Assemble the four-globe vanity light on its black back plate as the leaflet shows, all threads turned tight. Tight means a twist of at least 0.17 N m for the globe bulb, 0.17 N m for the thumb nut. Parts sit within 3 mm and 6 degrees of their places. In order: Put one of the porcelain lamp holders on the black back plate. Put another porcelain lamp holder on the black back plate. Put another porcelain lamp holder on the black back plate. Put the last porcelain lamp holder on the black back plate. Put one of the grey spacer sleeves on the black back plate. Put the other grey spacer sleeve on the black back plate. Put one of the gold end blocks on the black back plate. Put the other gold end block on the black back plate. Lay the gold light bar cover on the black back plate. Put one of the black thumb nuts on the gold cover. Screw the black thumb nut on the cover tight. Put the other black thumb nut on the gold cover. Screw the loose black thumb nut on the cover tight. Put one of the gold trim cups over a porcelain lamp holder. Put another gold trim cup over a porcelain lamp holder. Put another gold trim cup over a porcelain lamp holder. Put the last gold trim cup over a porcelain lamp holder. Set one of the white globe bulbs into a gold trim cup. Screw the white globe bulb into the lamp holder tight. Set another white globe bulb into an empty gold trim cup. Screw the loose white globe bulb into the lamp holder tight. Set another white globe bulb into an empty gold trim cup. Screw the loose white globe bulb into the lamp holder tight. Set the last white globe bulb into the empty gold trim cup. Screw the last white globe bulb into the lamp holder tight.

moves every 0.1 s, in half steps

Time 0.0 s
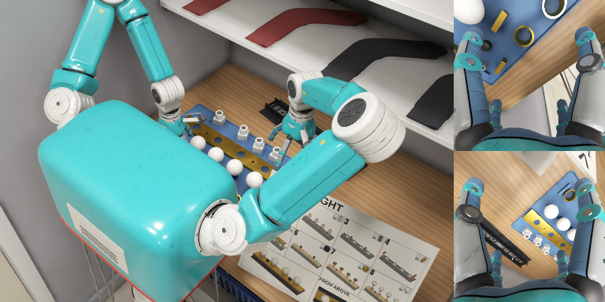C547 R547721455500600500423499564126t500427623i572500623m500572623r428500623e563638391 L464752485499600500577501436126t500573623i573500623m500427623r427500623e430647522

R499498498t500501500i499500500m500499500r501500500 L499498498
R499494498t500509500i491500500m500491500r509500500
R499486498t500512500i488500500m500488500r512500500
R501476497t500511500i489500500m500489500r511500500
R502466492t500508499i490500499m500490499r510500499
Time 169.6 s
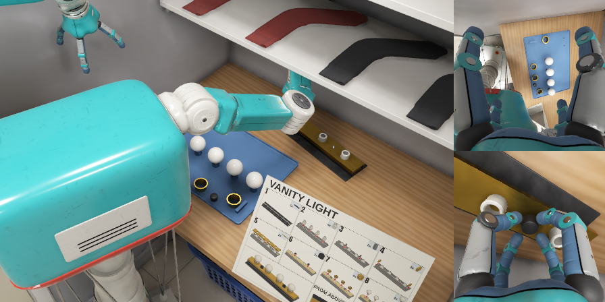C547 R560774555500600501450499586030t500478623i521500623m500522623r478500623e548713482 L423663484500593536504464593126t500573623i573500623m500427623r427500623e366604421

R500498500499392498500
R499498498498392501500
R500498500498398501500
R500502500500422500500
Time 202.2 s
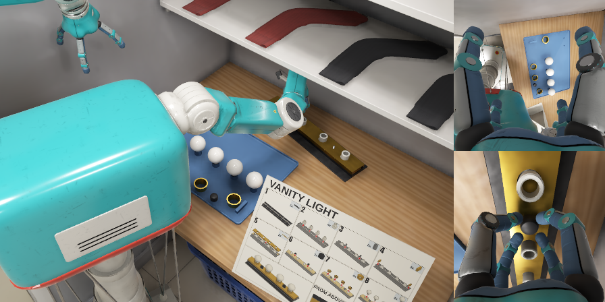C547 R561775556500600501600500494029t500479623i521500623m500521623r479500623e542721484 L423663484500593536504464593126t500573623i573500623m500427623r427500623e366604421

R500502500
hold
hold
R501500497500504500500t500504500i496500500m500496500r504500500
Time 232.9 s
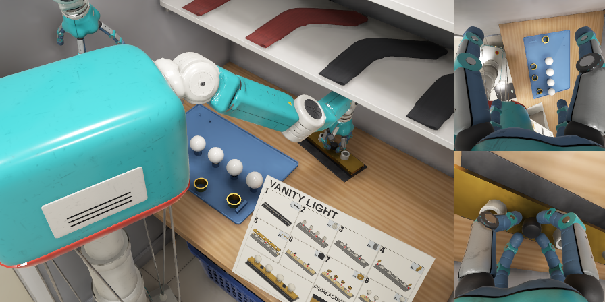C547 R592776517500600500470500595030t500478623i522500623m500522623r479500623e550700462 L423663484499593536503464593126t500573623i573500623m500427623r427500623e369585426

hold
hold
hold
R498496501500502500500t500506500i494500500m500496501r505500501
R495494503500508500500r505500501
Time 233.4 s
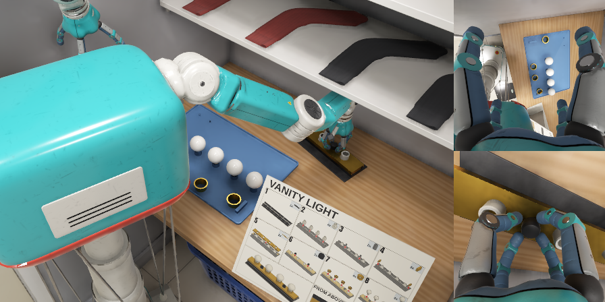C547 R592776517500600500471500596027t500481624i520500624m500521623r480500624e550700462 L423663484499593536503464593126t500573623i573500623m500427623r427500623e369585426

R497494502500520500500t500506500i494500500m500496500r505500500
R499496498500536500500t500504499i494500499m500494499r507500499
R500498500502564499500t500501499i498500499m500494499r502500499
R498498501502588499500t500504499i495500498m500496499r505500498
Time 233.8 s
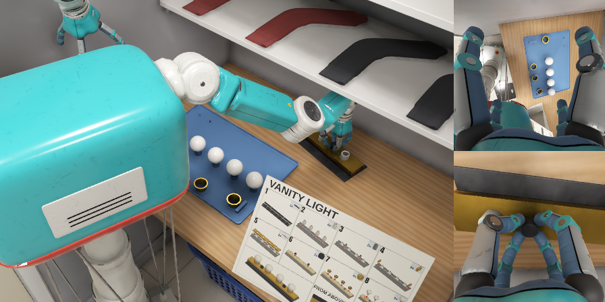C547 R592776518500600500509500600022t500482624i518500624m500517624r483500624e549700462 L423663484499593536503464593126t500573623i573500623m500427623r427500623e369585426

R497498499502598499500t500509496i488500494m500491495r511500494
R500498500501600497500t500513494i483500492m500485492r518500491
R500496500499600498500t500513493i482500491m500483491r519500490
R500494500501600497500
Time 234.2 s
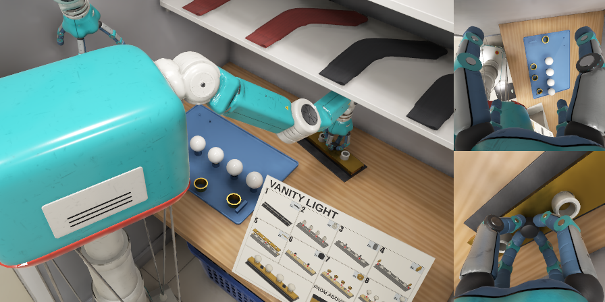C547 R592776517499600500574501567019t500484623i516500623m500517623r484500623e548703463 L423663484499593536503464593126t500573623i573500623m500427623r427500623e369585426

R500494500501600497500
R500494500501600497500
R500494500501600497500
R500494500501600497500
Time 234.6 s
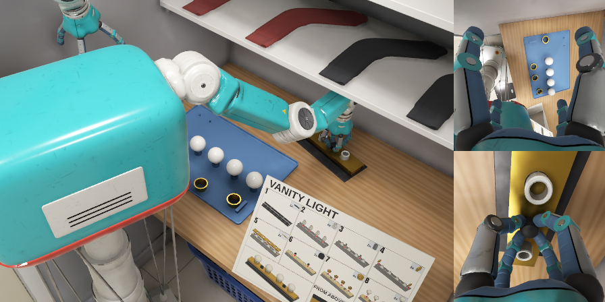C547 R592776518500600500600500498019t500485623i516500623m500517623r484500623e546705464 L423663484499593536503464593126t500573623i573500623m500427623r427500623e369585426

R500494500501600497500
R500494500501600497500
R500494500501600497500
R500494500501602497500
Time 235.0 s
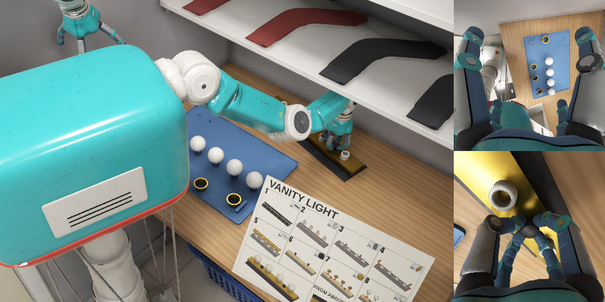C547 R592776518500600500571500429019t500485623i516500623m500517623r484500623e543707465 L423663484499593536503464593126t500573623i573500623m500427623r427500623e369585426

R500494500501600497500
R500494500501600497500
R500494500501600497500
R498494501499600498500
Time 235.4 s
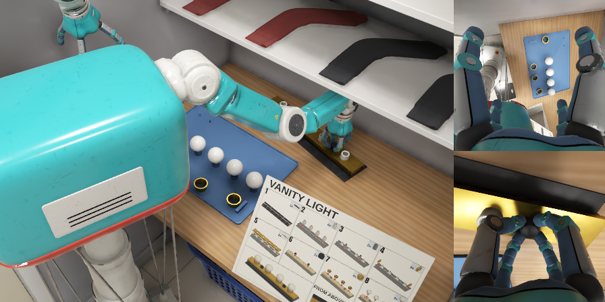C547 R592776518500600500503500400019t500485623i516500623m500517623r484500623e540710468 L423663484499593536503464593126t500573623i573500623m500427623r427500623e369585426

R498494501499600498500
R497494499501594497500
R497494499501558497500
R497494499500520500500
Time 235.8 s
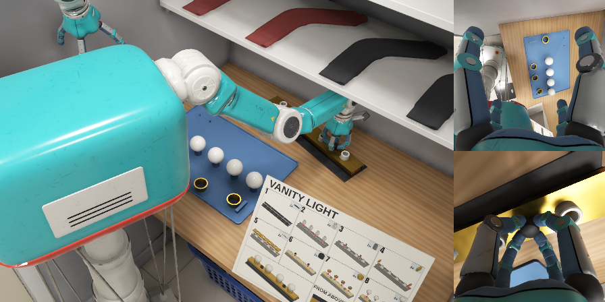C547 R592776518500600500451500413019t500485623i516500624m500517623r484500623e538711470 L423663484499593536503464593126t500573623i573500623m500427623r427500623e369585426

hold
hold
R498494501500496500500t500506498i491500496m500491496r509500496
R500494500500484500500t500499500i499500500m500499500r501500500
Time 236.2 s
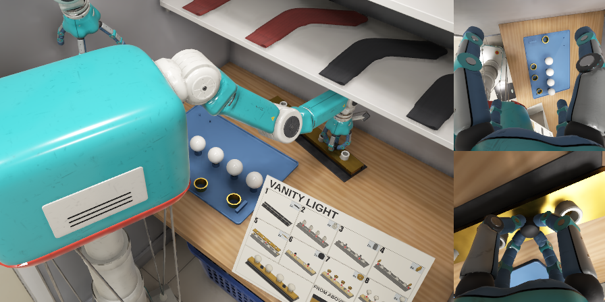C547 R592776518500600500452500412019t500484623i517500624m500517623r484500623e538711470 L423663484499593536503464593126t500573623i573500623m500427623r427500623e369585426

R499492498498450501500t500498500i501500500m500501500r499500500e512492489
R499492498498418501500t500497500i503500500m500503500r497500500
R501492497501404502500t500497499i503500499m500504499r496500499
R501494497501400502500t500497499i503500499m500504499r496500499
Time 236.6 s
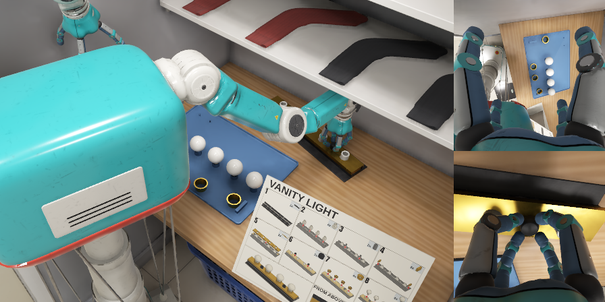C547 R592775518500600500512500401026t500481623i520500624m500520623r481500623e541710467 L422663484499593536503464593126t500573623i573500623m500427623r427500623e369585426

R501496497499398503500i503500500m500502500
R499498498499400503500i502500500
R499498498499400503500
R500498500499400503500
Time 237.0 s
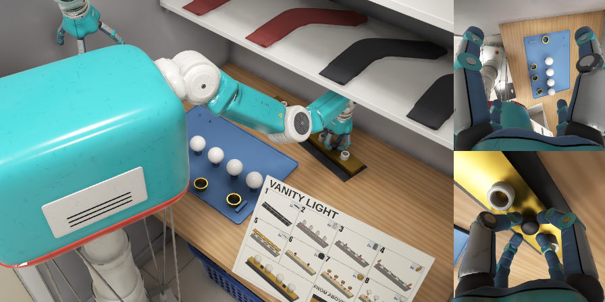C547 R592775517500600500577500436030t500479623i522500624m500522623r478500623e543708465 L423663484499593536503464593126t500573623i573500623m500427623r427500623e369585426

R502498499499398503500
R501498497501400502500
R501498497501400502500
R500496500499400503500
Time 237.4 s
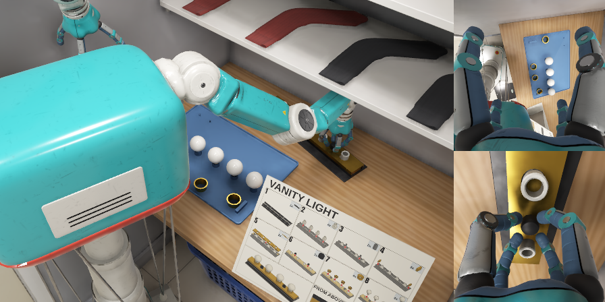C547 R592775517500600500600500507030t500479623i522500624m500522623r478500623e546705462 L423663484499593536503464593126t500573623i573500623m500427623r427500623e369585426

R500496500499400503500
R500498500499400503500
R500498500499400503500
R502498499498400501500
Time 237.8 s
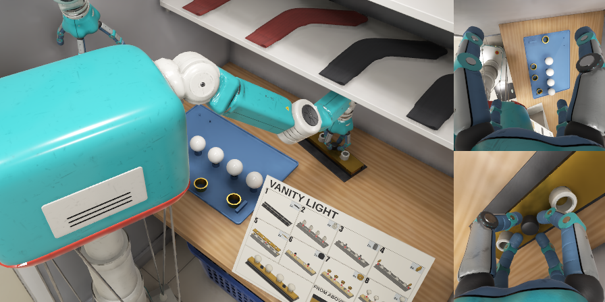C547 R592775517500600500568500573030t500479623i522500624m500522623r478500623e548702462 L423663484499593536503464593126t500573623i573500623m500427623r427500623e369585426

R499498498498398501500
R499498498499398503500
R500498500499400503500
R500498500501404502500
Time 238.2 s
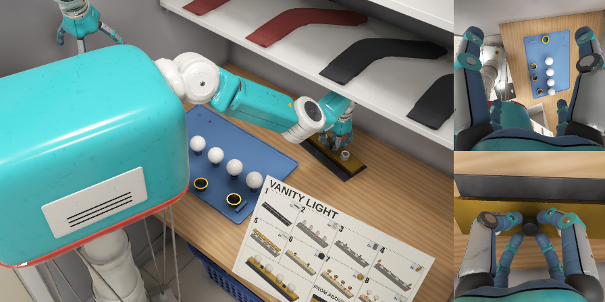C547 R591775517500600500499500600030t500479623i522500624m500522623r478500623e550700461 L423663484499593536503464593126t500573623i573500623m500427623r427500623e369585426

R500502500501426502500
R501504497498456501500
R500502500500480500500
hold
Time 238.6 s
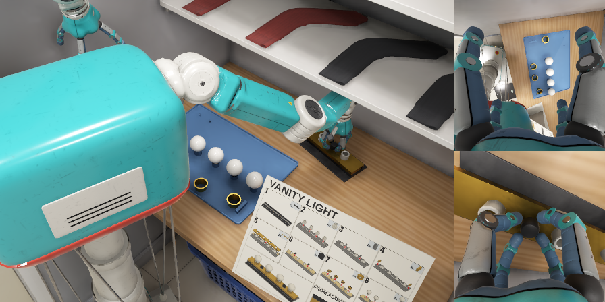C547 R591776517500600500470500595030t500479623i522500624m500522623r478500623e550699461 L423663484499593536503464593126t500573623i573500623m500427623r427500623e369585426

hold
R500498500500504500500t500503501i495500500m500495500r504500500
R501498502500508500500t500504501i494500500r505500500
R501498502500520500500t500504500m500494499
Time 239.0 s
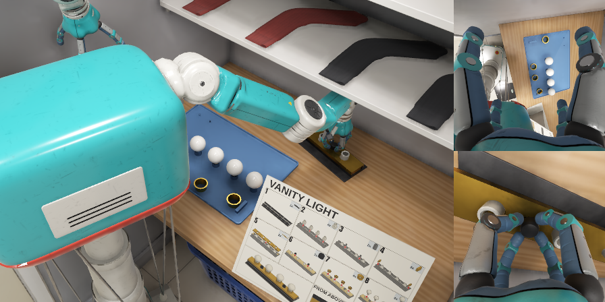C547 R591776517500600500474500597024t500481624i519500624m500519624r481500623e550699461 L423663484499593536503464593126t500573623i573500623m500427623r427500623e369585426

R500498500500538500500t500506500i494500500m500494500r505500500
R500498500500564500500t500501500i499500499m500499500r505500500
R500498500501586497500t500505498i492500496m500493497r506500497
R500500500501598497500t500509495i486500493m500487493r512500494
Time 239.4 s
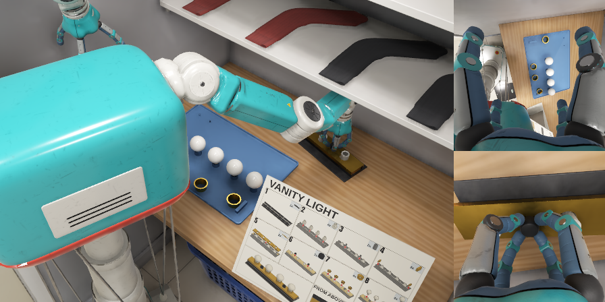C547 R592776517500600500526500596021t500483624i518500624m500517624r483500624e549701462 L423663484499593536503464593126t500573623i573500623m500427623r427500623e369585426

R500498500502602499500
R500498500502602499500
R500496500501600497500
R500496500501600497500
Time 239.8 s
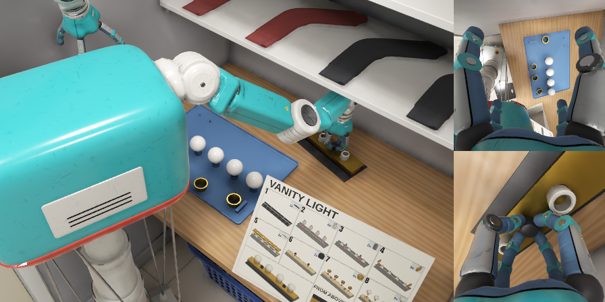C547 R592776517500600500586500551020t500483623i517500623m500517623r483500623e547703463 L423663484499593536503464593126t500573623i573500623m500427623r427500623e369585426

R502496499501602497500
R502496499501600497500
R500496500501602497500
R502496499502602499500
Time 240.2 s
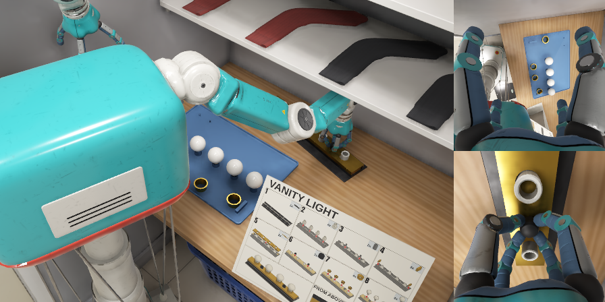C547 R592776518500600500598500478020t500483623i517500623m500517623r483500623e545705464 L423663484499593536503464593126t500573623i573500623m500427623r427500623e369585426

R502496499502600499500
R500496500499600498500
R500496500499600498500m500488494r512500494
R500496500501600497500
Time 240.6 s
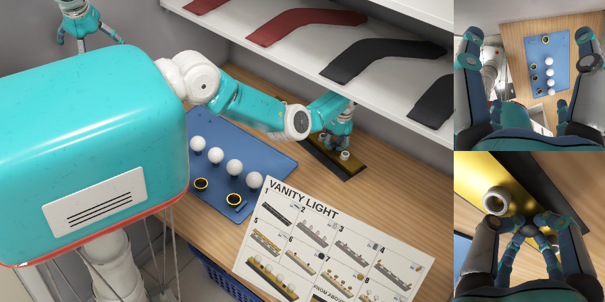C547 R592776518499600500556500417020t500483623i517500623m500517623r483500623e543707466 L423663484499593536503464593126t500573623i573500623m500427623r427500623e369585426

R500496500501600497500
R500496500501602497500
R500496500499602498500
R501496502499602498500
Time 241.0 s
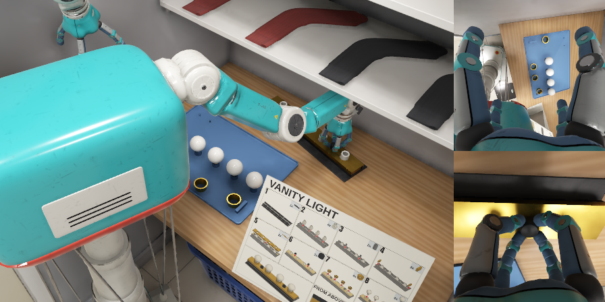C547 R592776518499600500483500401020t500484623i517500623m500517623r484500623e540710468 L423663484499593536503464593126t500573623i573500623m500427623r427500623e369585426

R501496502499594498500
R500496500499558498500
Rt500509496i486500493m500485493r513500493
Rt500508496i487500494m500487494r512500494
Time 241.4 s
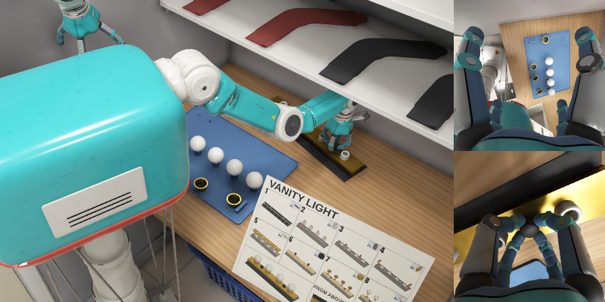C547 R592776518499600500450499413020t500484623i517500623m500517623r484500623e539710470 L423663484499593536503464593126t500573623i573500623m500427623r427500623e369585426

Ri488500494m500488494r511500494
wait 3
R500494500
hold
hold
R500492500502496499500t500504498i494500497m500494497r506500497
R502490499500486500500t500499500i499500500m500499500r501500500
R502488499500452500500t500499500i501500500m500501500r499500500
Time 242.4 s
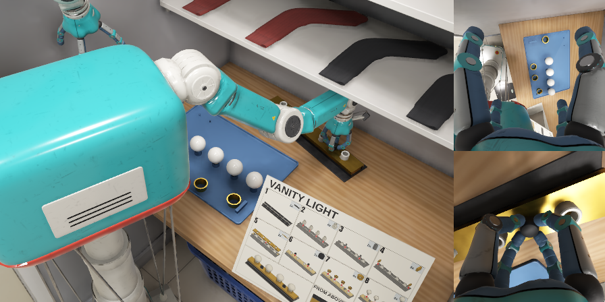C547 R592776518499600500455500411021t500483623i517500623m500517623r483500623e539710470 L423663484499593536503464593126t500573623i573500623m500427623r427500623e369585426

R502488499500418500500t500497500i503500500m500503500r498500500
R501492497499402503500t500497500i504500499m500503499r497500499e517488481
R499498498499400503500e518486483
R501500497499400503500t500498500i503500500r498500500
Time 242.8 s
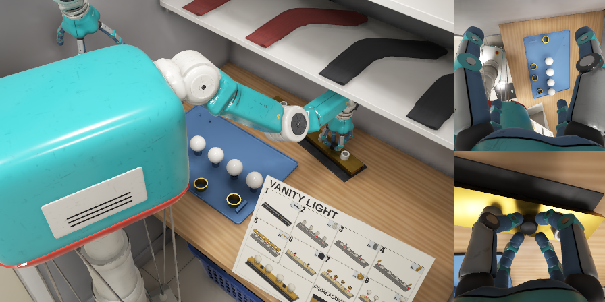C547 R592774518500600500521500402027t500480623i520500623m500520623r480500622e542708466 L423663484499593536503464593126t500573623i573500623m500427623r427500623e369585426

R499498498499400503500
R499498498499398503500t500499500r499500501
R499498498499398503500
R500498500499400503500
